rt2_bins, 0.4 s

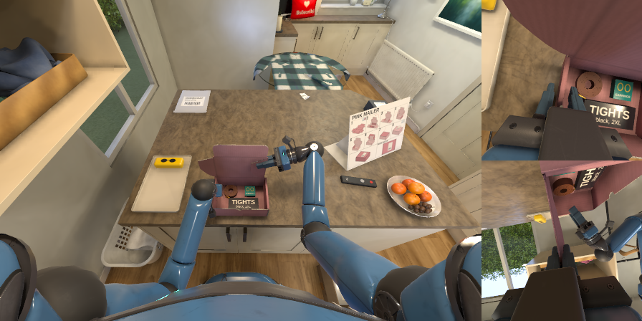R 551 -79 1101, -4 94 -34, -100 -5 0, 9. L 488 122 983, 47 0 -88, 0 -100 0, 30. Base. Head 0 52. Camera 105 0 1686, 62 0 -78, 0 -100 0

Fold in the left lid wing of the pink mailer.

0 128 128 128 128 128 128 255 128 142 163 104 153 148 64 128 128 128 128 128
